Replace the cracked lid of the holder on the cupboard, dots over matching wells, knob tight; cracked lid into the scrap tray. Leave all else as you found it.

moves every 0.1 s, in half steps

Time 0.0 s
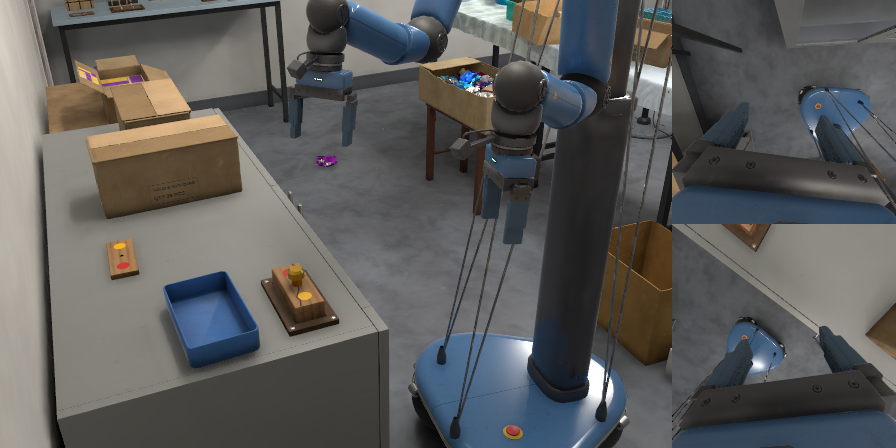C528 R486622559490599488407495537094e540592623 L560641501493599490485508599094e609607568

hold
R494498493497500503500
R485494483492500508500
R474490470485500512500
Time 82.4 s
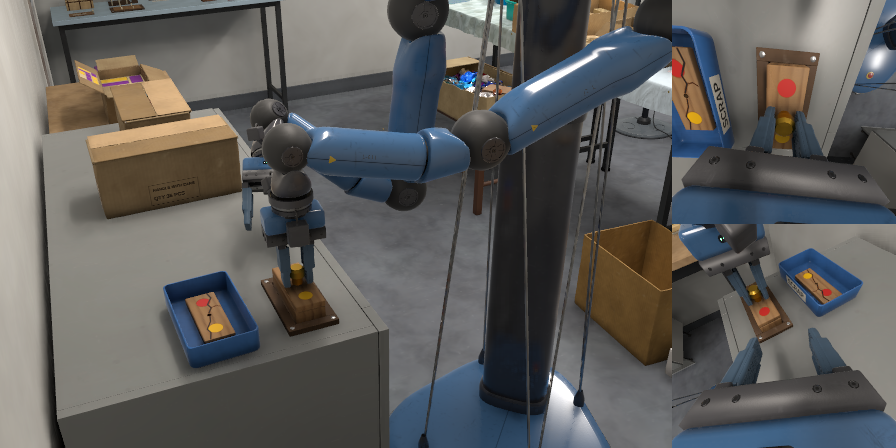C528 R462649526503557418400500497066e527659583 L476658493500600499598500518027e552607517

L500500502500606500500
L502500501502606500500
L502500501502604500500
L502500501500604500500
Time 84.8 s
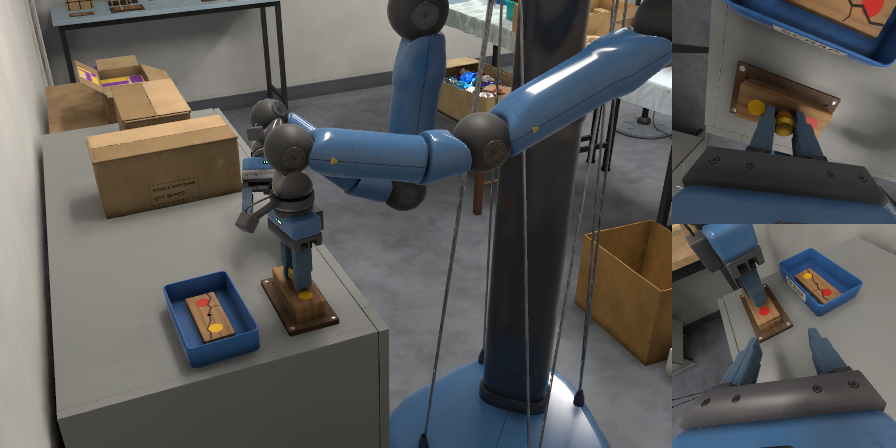C528 R462649526503557418400500497066e527659583 L476658493499600500448500585027e553608516

hold
hold
L502498500498500500510
L502498500498498500508
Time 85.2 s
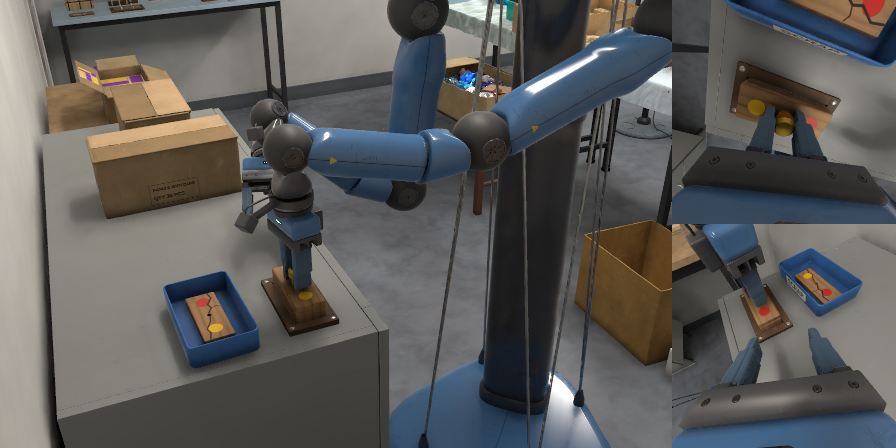C528 R462649526503557418400500497066e527659583 L476658493500600500448500585027e553608516

hold
L500500500500490500500
L500500500500454500500
L500498500500416500500
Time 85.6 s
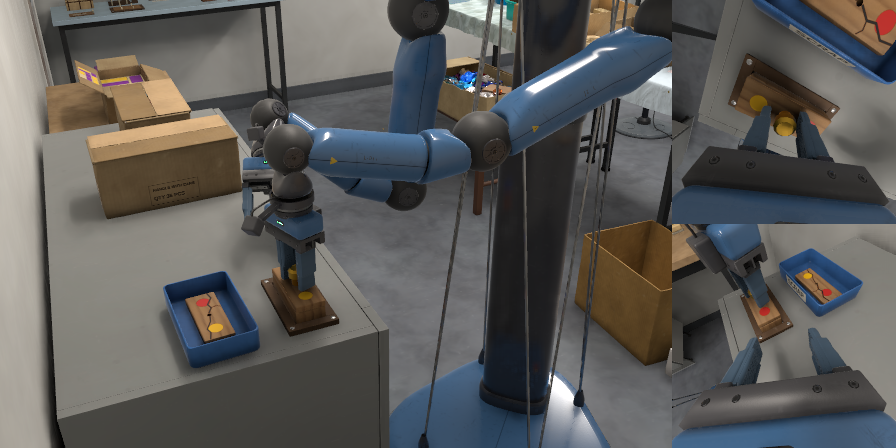C528 R462649526503557418400500497066e527659583 L477658493500600500435500576037e553608516

L500498500500400500500
L500500500500396500500
L500500500500396500500
L500498500500396500500
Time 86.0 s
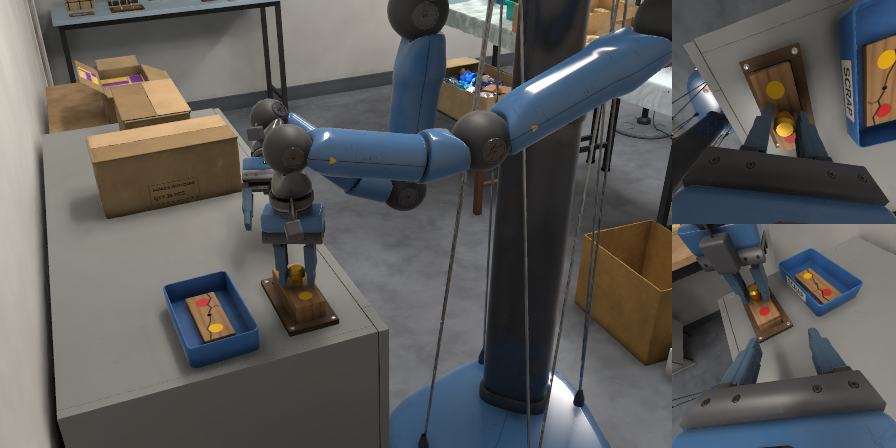C528 R462649526503557418400500497066e527659583 L476658493500600500400500509035e553608516

L500498500500396500500
L500500502500396500500
L500500502500396500500
L500500500500398500500
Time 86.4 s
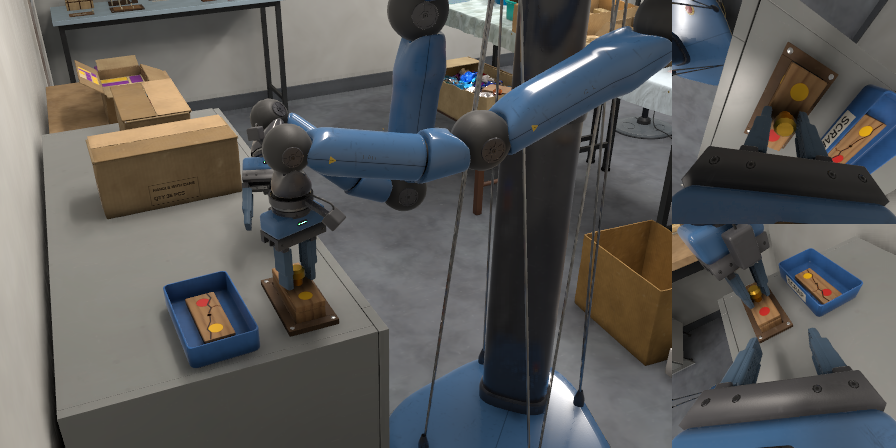C528 R462649526503557418400500497066e527659583 L476658493500600500430500428035e553607517

L500498500500396502500
L502498500500396502500
L502500500500396500500
L500500500500396500500
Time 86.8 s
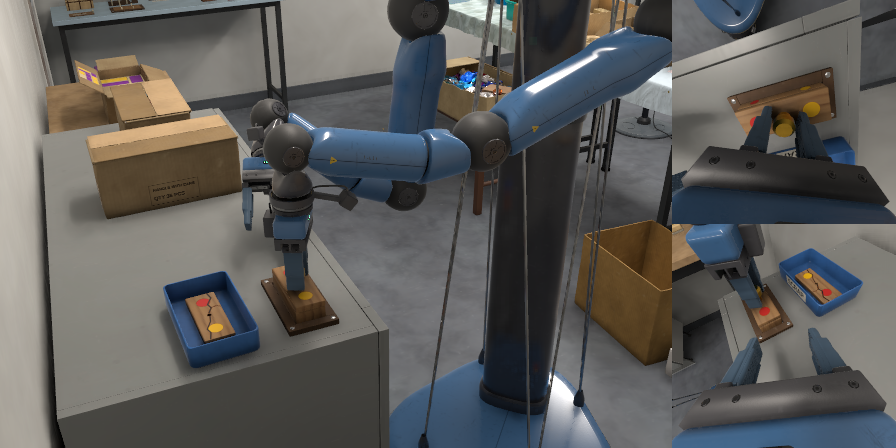C528 R462649526503557418400500497066e527659583 L477658493500600499492499400035e553608517

L500500500500396500500
L500500500500396500500
L500498500500396500500
L500498500500396502500
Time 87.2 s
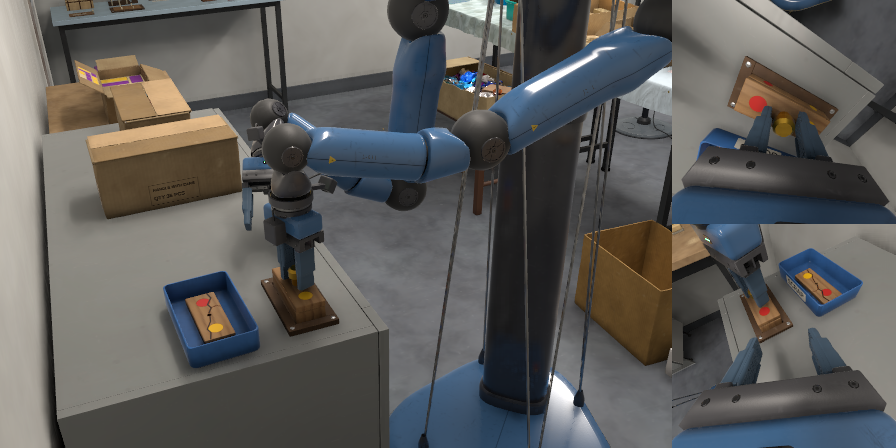C528 R462649526503557418400500497066e527659583 L476658493500600499565499424035e552607517

L500500500500396502500
L500500500500396500500
L500500500500398500500
L500500500500398502500
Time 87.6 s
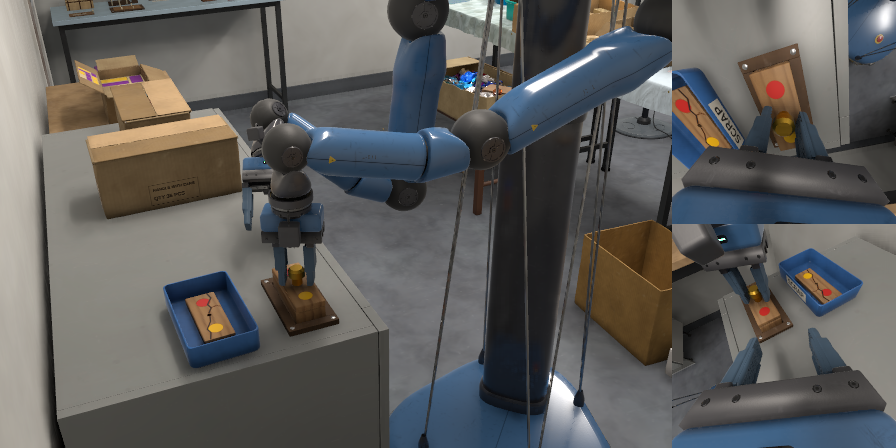C528 R462649526503557418400500497066e527659583 L476658493500600499600500492035e552607517

L502500501500396502500
L502498500500396500500
L500498500500396500500
L500498500500402502480
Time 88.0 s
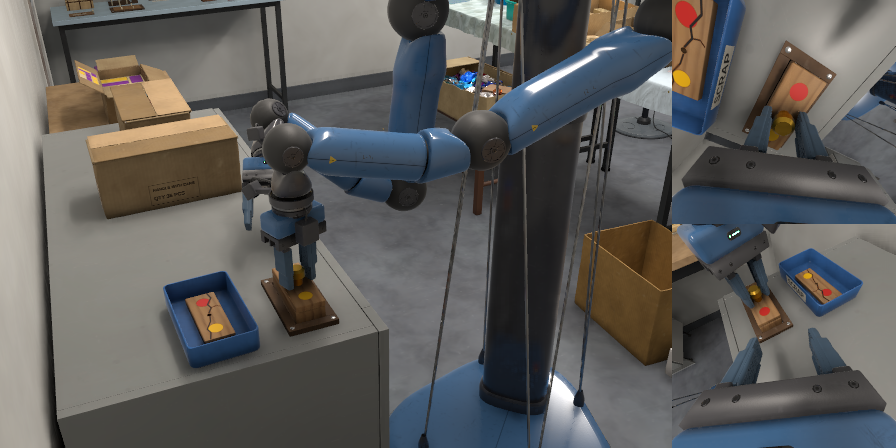C528 R462649526503557418400500497066e527659583 L476658493500600499569501572035e553607516

L500500500500438502500
L500500500500482500500
L500500500500538500500
L500500502500584500500
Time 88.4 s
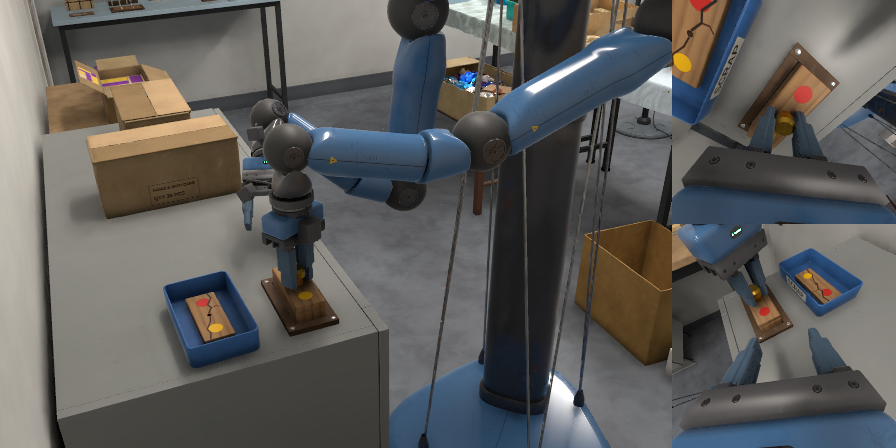C528 R462649526503557418400500497066e527659583 L476658493499600499572501570027e553608516

L500500502500602498500
L500500502500604498500
L500500502500604500500
L502500501500606500500
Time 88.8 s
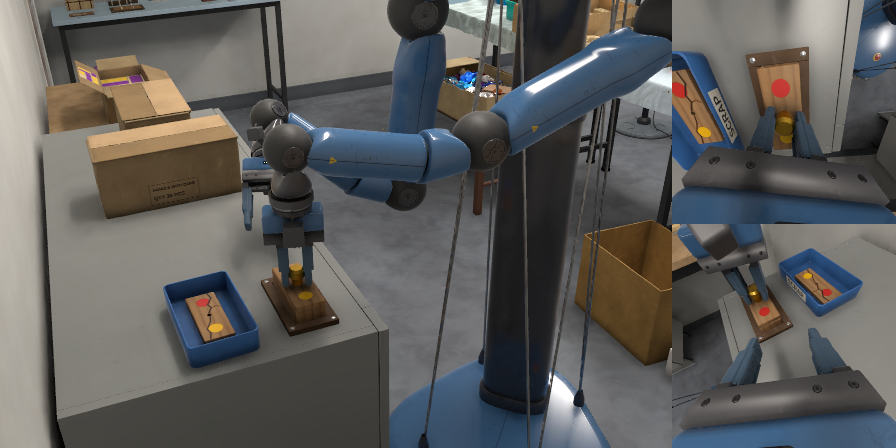C528 R462649526503557418400500497066e527659583 L476658493499600500600501498026e553608516

L502500501500606498500
L502500501500604498500
L502500501500604498500
L502500501500604498500
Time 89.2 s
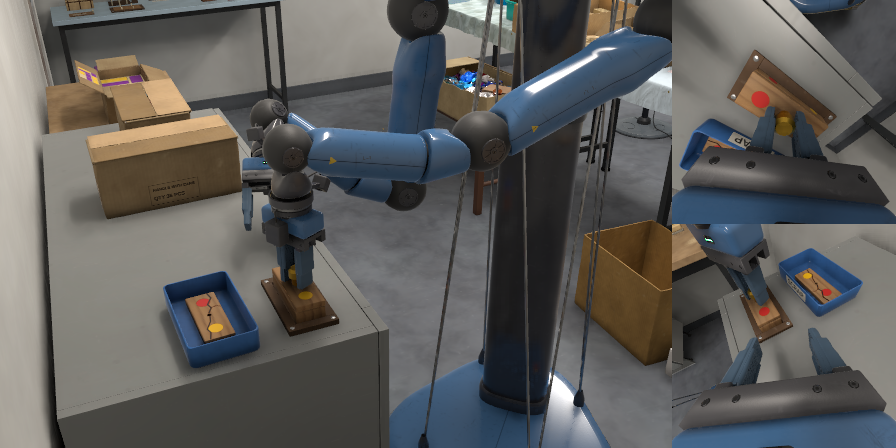C528 R462649526503557418400500497066e527659583 L476658493499600500576500435026e553608516

L502500501500604498500
L502500501498606499500
L502500501498606499500
L504500499500604498500
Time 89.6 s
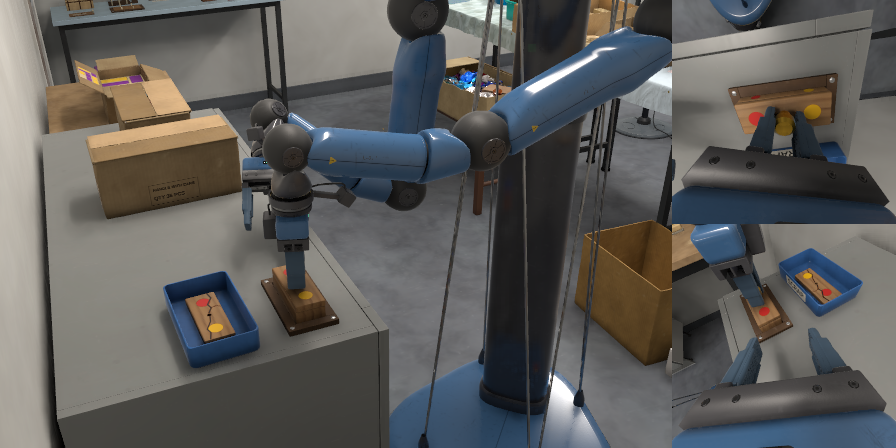C528 R462649526503557418400500497066e527659583 L476658493499600500496500400026e553608516

L504500499500604498500
L502500500498604499500
L502500500498604500500
L502500500500604500500
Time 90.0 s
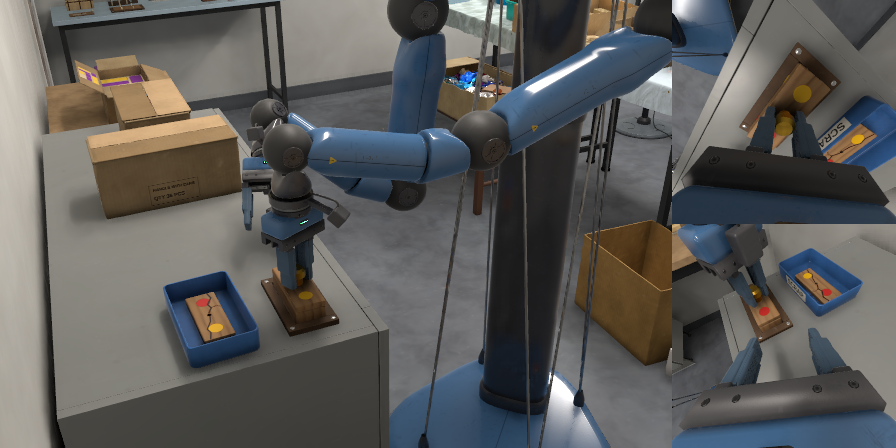C528 R462649526503557418400500497066e527659583 L476658493499600500426499432026e553608516

L502500500500606498500
L502500500500606498500
L502500500500604500500
L502500500500604500500
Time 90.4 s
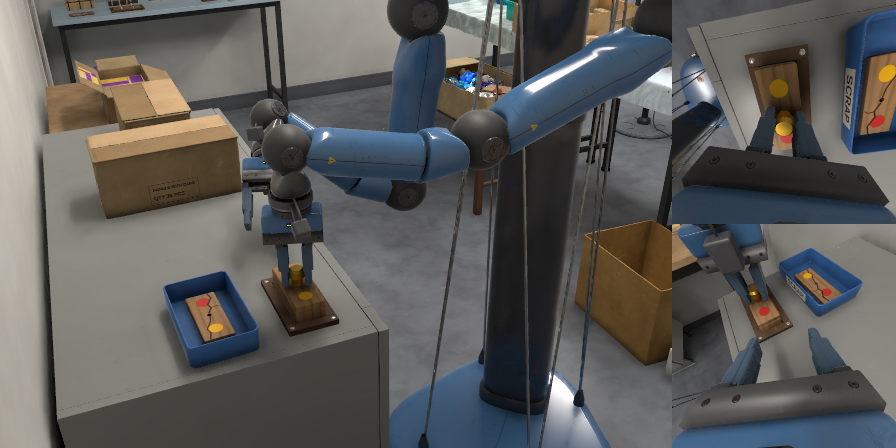C528 R462649526503557418400500497066e527659583 L476658493500600500400500495026e552607516

L502500500500604500500
L502500500500604500500
L502500500500606500500
L502500500500598500500
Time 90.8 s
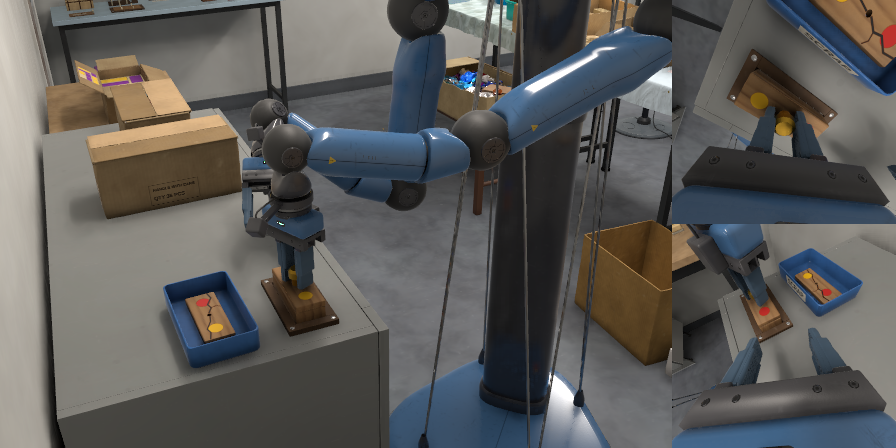C528 R462649526503557418400500497066e527659583 L476658493500600500433500575026e552607516

L500500500500560500500
L500500500500522500500
hold
hold
L500500500500498500510
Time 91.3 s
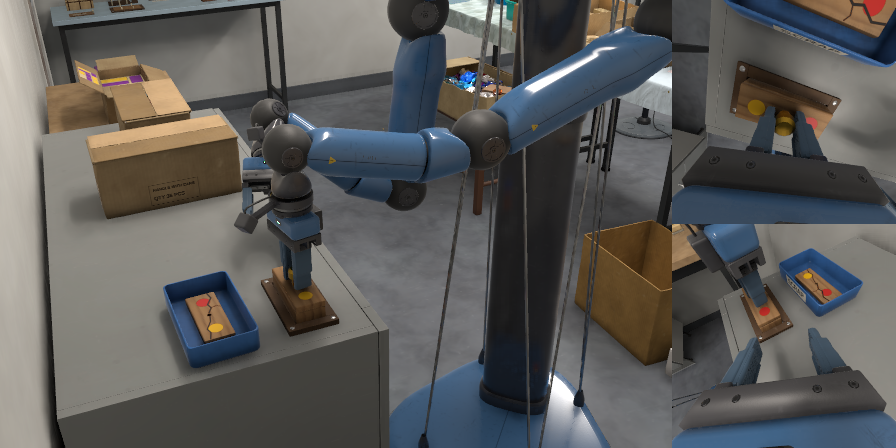C528 R462649526503557418400500497066e527659583 L476658493500600500448500585026e552607516

L500500500500498500508
L500500500500498500500
L500500500500490500500
L500500500500452500500
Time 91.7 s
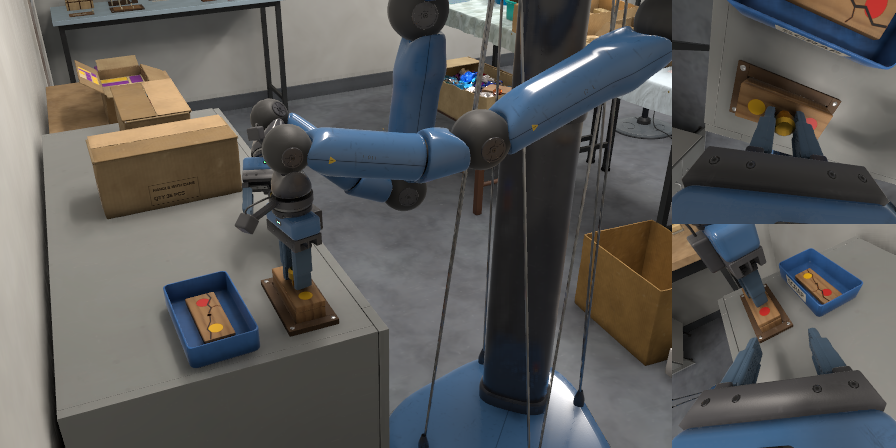C528 R462649526503557418400500497066e527659583 L476658493500600500445500583026e552607516

L500500500500414502500
L500500500500396502500
L502500500500392500500
L500500500500392500500
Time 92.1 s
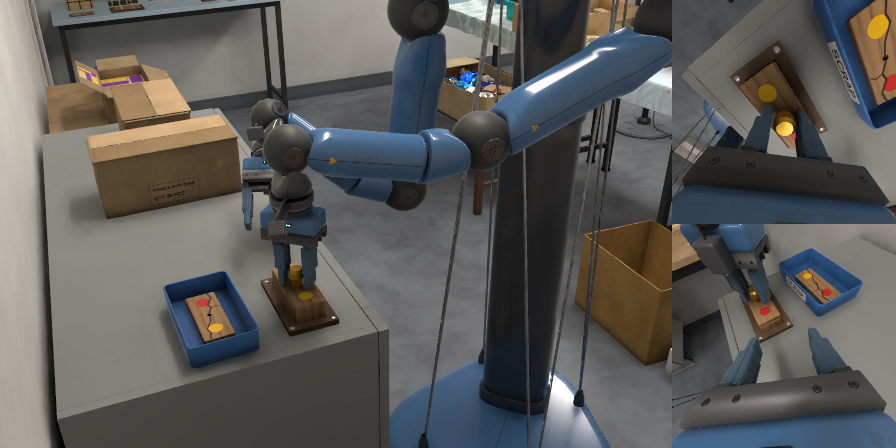C528 R462649526503557418400500497066e527659583 L476658493500600500403500526034e553608516

L500498500500394500500
L500498500500394500500
L500500500500392502500
L500500500500392502500
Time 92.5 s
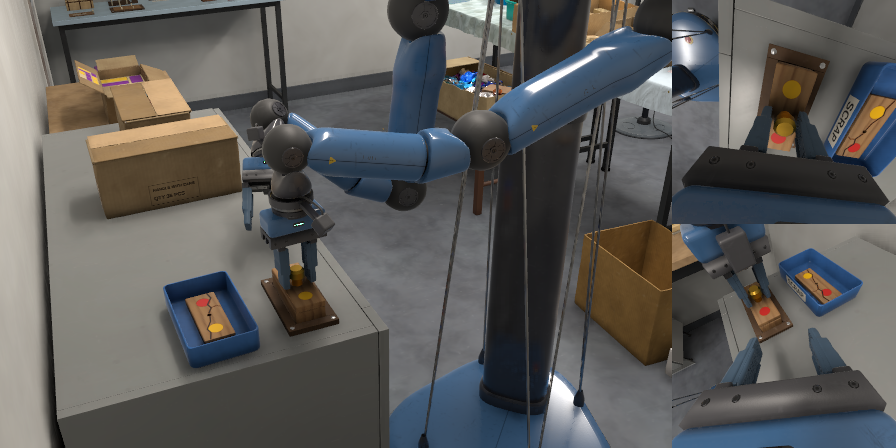C528 R462649526503557418400500497066e527659583 L476658493500600500410500457034e553608516

L502500500500392500500
L500498500500394500500
L500498502500394500500
L500498500500392500500
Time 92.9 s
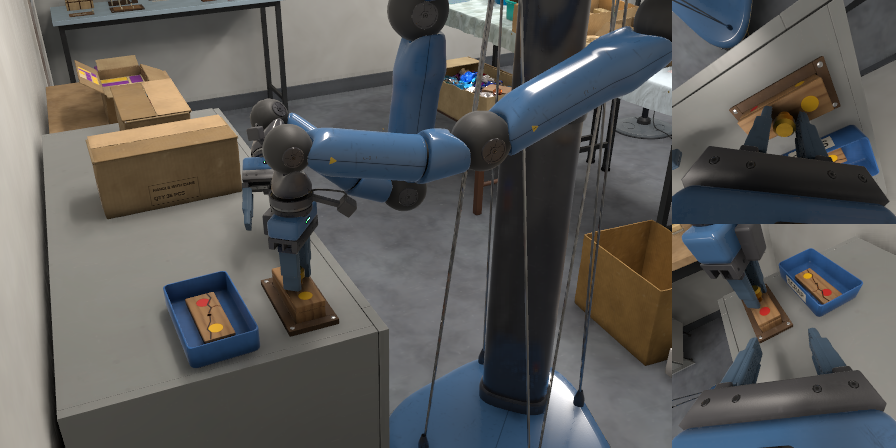C528 R462649526503557418400500497066e527659583 L476658493500600499469499405034e553608517

L500500500500392500500
L500500500500394502500
L500500500500394502500
L502500500500392500500
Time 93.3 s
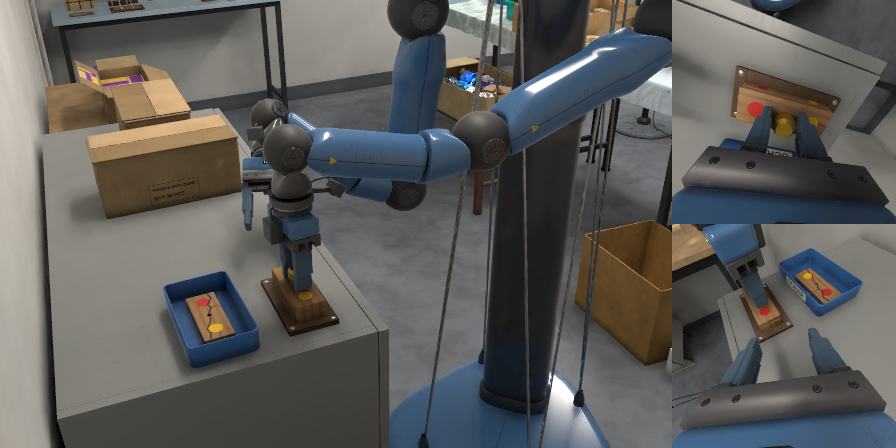C528 R462649526503557418400500497066e527659583 L476658493500600499557500418034e553608517

L500498500500392500500
L500498500500392502500
L500500500500394502500
L502500500500394500500
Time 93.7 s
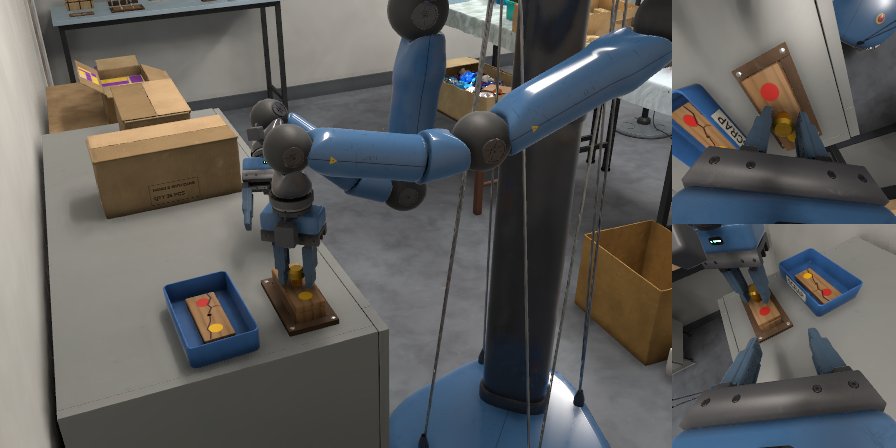C528 R462649526503557418400500497066e527659583 L476658493500600499599500485034e553608517

L500498500500392500500
L500500502500392502500
L500500502500392502500
L500500500500394500500
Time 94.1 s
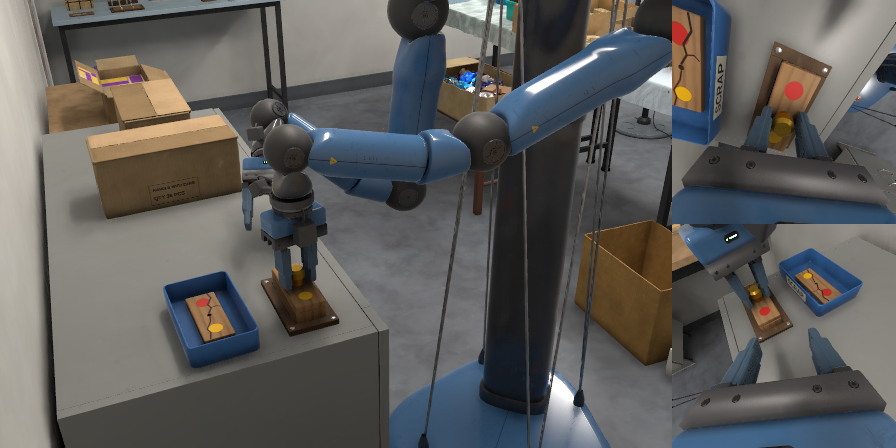C528 R462649526503557418400500497066e527659583 L476658493500600499584501554034e553608517

L500498500500400500480
L500500500500436500500
L500500500500482500500
L500498500500540500500
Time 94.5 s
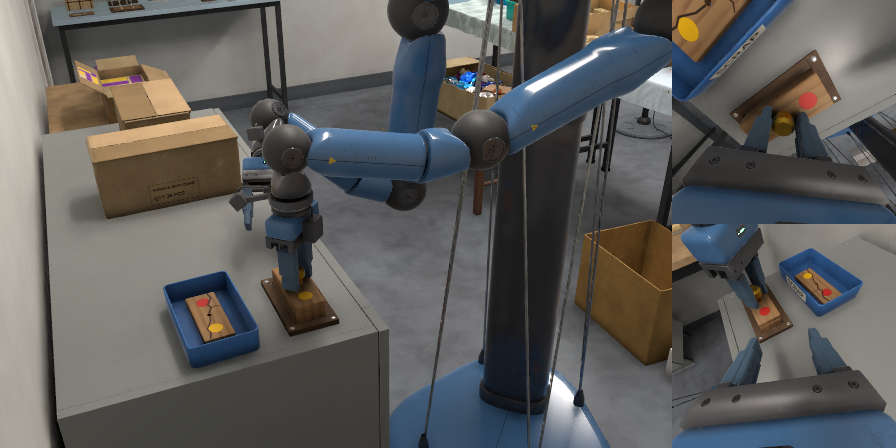C528 R462649526503557418400500497066e527659583 L476658493500600499542500591032e552607517

L502500500500588500500
L502500500500608500500
L502500500500610500500
L502500501500610500500
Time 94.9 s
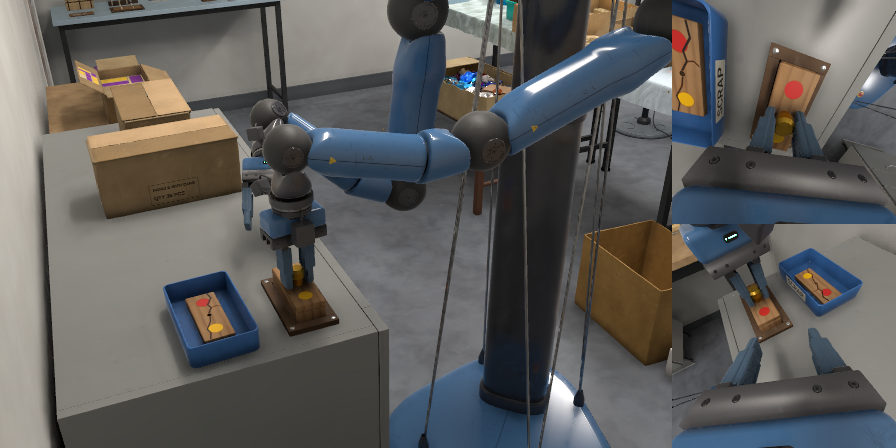C528 R462649526503557418400500497066e527659583 L476658493500600499587501549027e553608517

L502500501500610500500
L502500501500610498500
L502500501500610498500
L502500501500610498500
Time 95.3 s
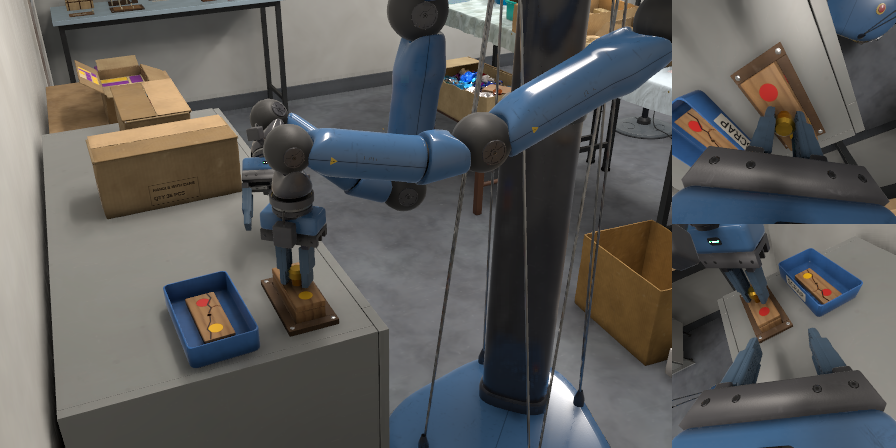C528 R462649526503557418400500497066e527659583 L476658493499600499591501458027e553608517

L502500501500610498500
L502500501500610498500
L502500500500610498500
L502500500500610498500
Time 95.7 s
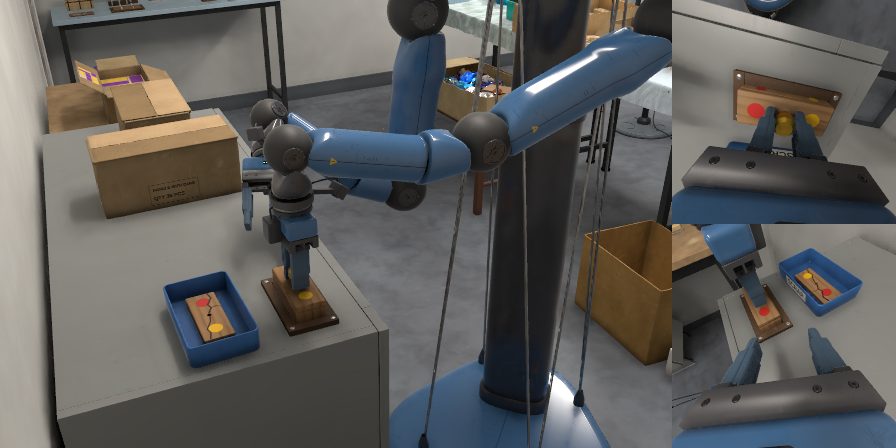C528 R462649526503557418400500497066e527659583 L476658493499600500530500405027e553608516

L502500500498610499500
L502500500498610499500
L502500500498610499500
L502500500498610499500
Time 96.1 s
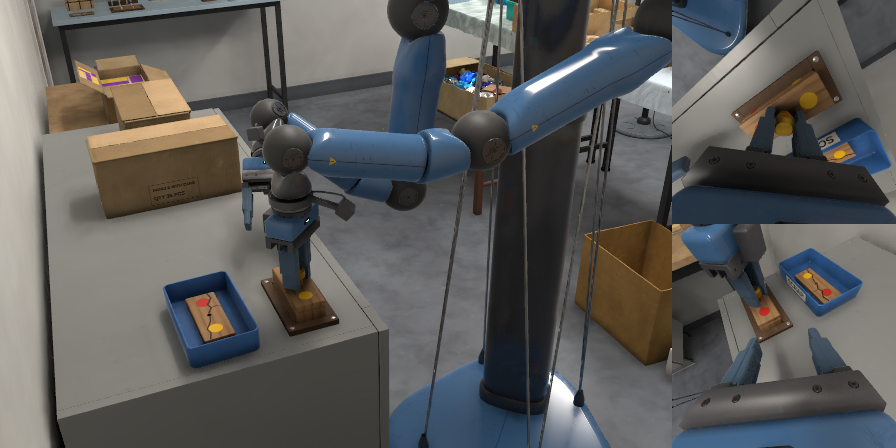C528 R462649526503557418400500497066e527659583 L476658493499600500450500414027e553607516

L502500500498610499500
L502500500498612500500
L502500500500612500500
L502500500500610498500
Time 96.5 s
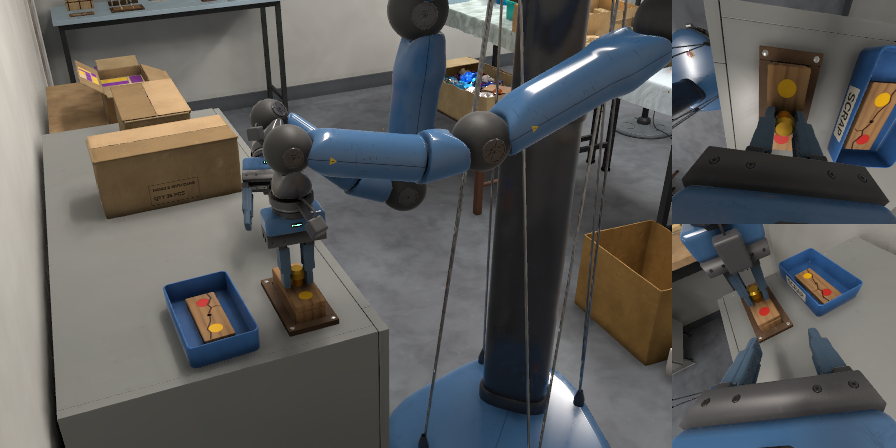C528 R462649526503557418400500497066e527659583 L476658493500600500402500480027e553608516

L502500500500610500500
L502500500500610500500
L502500500500602500500
L502500500500564500500
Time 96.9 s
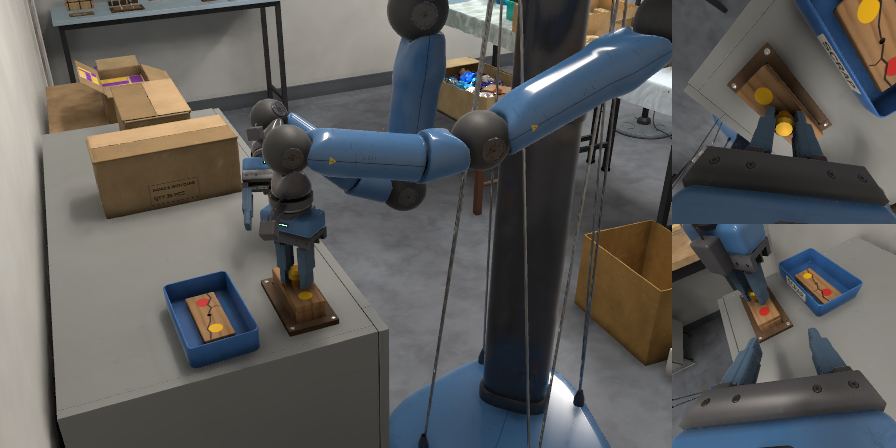C528 R462649526503557418400500497066e527659583 L476658493500600500413500549027e553608516

L502500500500526500500
hold
hold
hold
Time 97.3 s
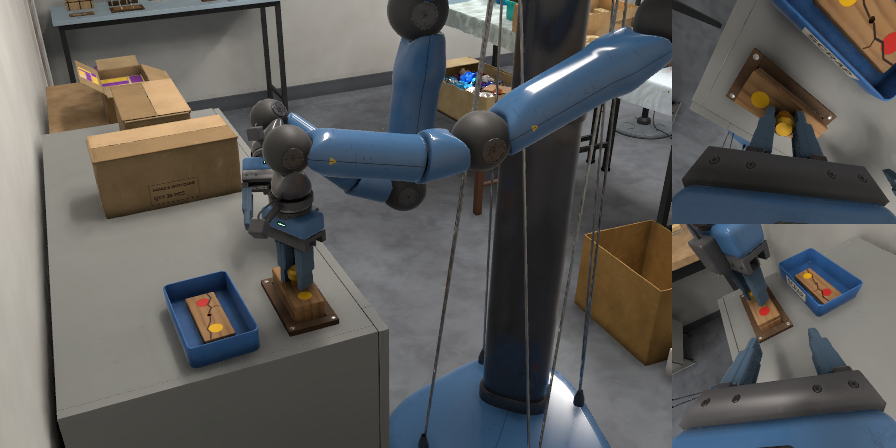C528 R462649526503557418400500497066e527659583 L476658493499600500423500564027e553608516

L502500500500516500500
L502500500500532500500
L502500500500538500500
L502500500500536500500
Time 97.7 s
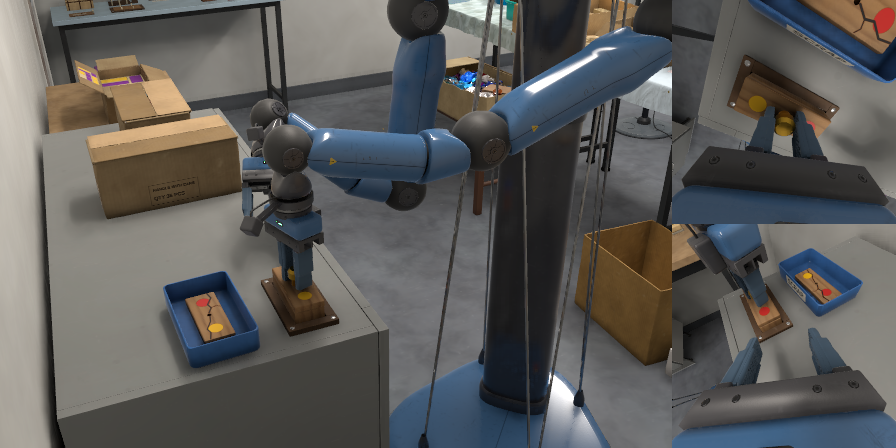C528 R462649526503557418400500497066e527659583 L476658493499600500438500579027e553608516

L502500500500524500500
hold
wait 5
L502500500500502500523
hold
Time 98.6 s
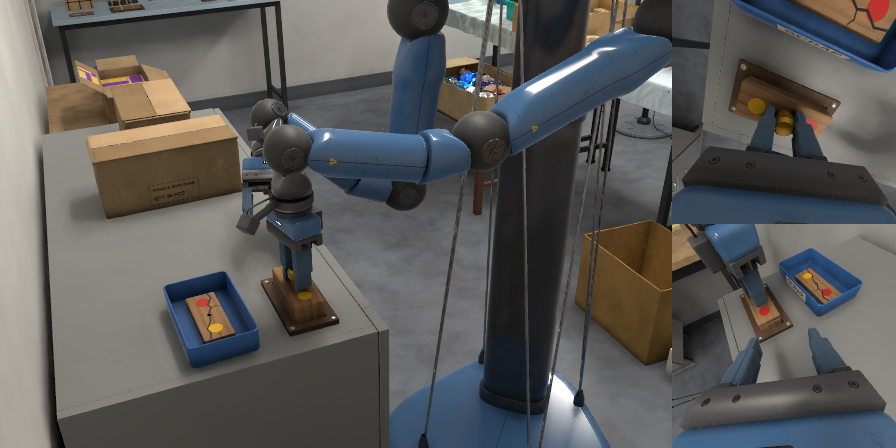C528 R462649526503557418400500497066e527659583 L476658493499600500444500583027e553608516

hold
hold
L500498500
hold
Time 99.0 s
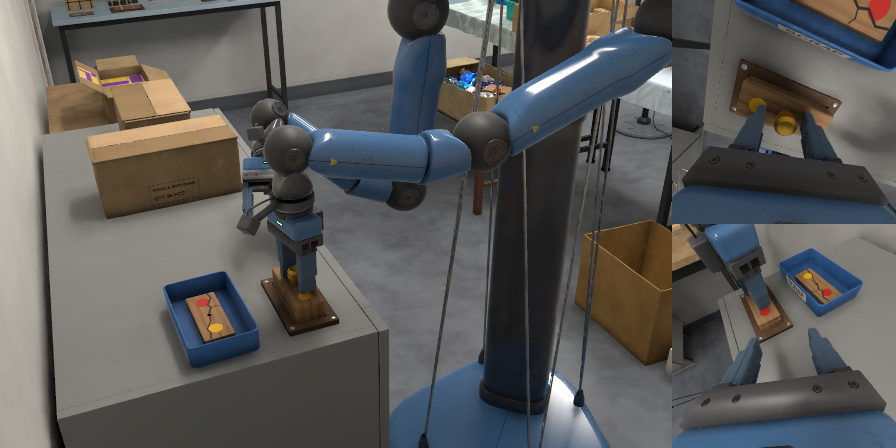C528 R463649526503557418400500497066e527659583 L477658493499600500444500583050e553608516

L498490500500500500520
L498472500
L497462497495500505500
L496462491489500515500
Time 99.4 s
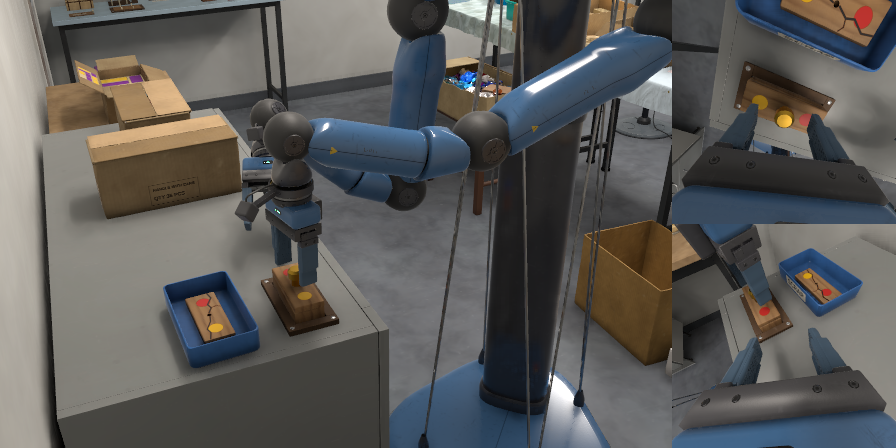C528 R462649526503557418400500497066e527659583 L476653493498600499444500583070e553608516

L494474485482500525500
L499488480474498535500
L509492477470498543500
L524482482468498545500
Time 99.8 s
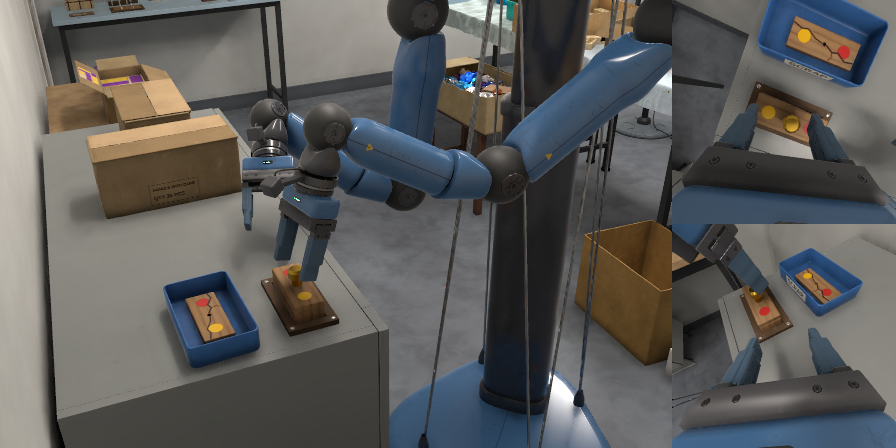C528 R462649526503557418400500497066e527659583 L477649488469593478444501583070e562625520

L540470486470498543500
L555458490470496543500
L560452493472496538500
L557454498479496530500
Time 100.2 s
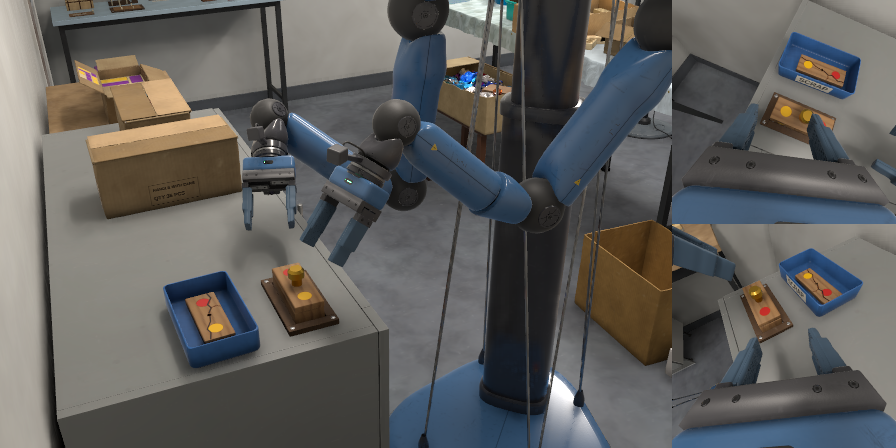C528 R463649526503557418400500497066e527659583 L488639486445573460441500581070e581643526

L545464499485498522500
L531476500489498515500
L520484499494498508500
hold
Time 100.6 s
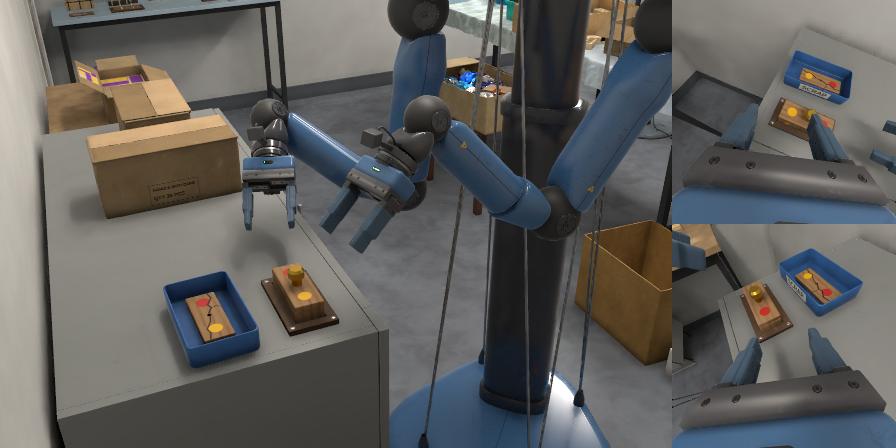C528 R462649526503557418400500497066e527659583 L495634486438564454440500580070e589649529

L502498500498500500500
hold
hold
hold
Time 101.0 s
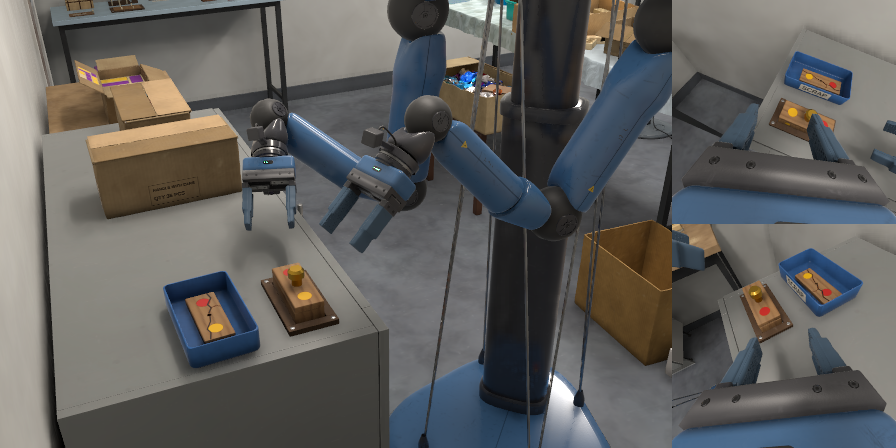C528 R462649526503557418400500497066e527659583 L495634486438564454440500580070e590649529

hold
hold
hold
hold
